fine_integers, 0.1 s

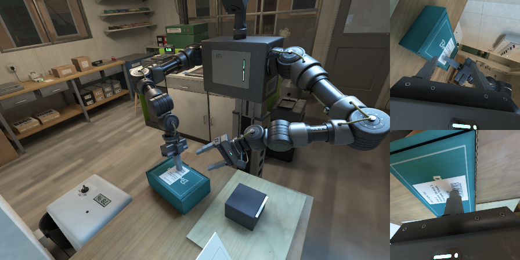R 546 14 913, 14 30 -95, -99 6 -13, 0. L 517 145 1002, 55 -70 -45, 26 -37 89, 78. Base. Camera 959 545 1500, -61 -60 -52, -67 74 -8
54639,1446,91288,-19619,20329,1671,0,51713,14494,100210,19636,6533,4274,7772,0,0,0

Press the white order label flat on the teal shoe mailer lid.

54636,1424,91192,-19627,20332,1677,0,52369,16328,101728,20273,5126,3123,8552,4,0,-1
